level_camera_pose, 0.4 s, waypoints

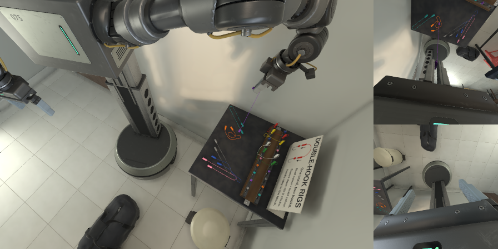R -532 501 355, 0 100 0, -97 0 25, 110. L 237 500 426, -27 95 14, -46 0 -89, 8. Base. Camera 1689, -2 87 49, 100 3 0
R367625339500600500403500525110 L559625357473595514454500411008 B500500500

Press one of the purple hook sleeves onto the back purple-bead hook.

L559625357473595514455500411005
